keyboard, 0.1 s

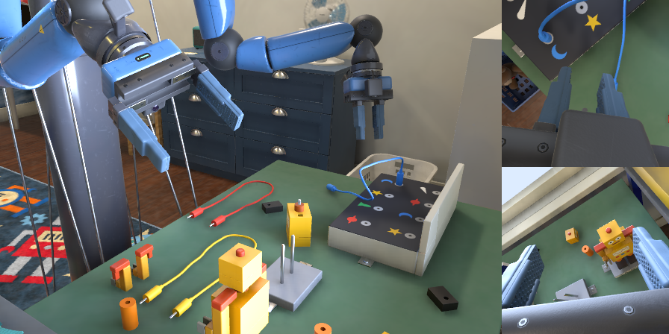R -60 152 468, 64 58 -50, -73 26 -63, 94. L 262 293 915, 5 93 -35, -99 1 -11, 30. Base. Camera 444, 0 38 93, 100 0 0

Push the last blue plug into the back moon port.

L> a7 f2 i4 q1 j1
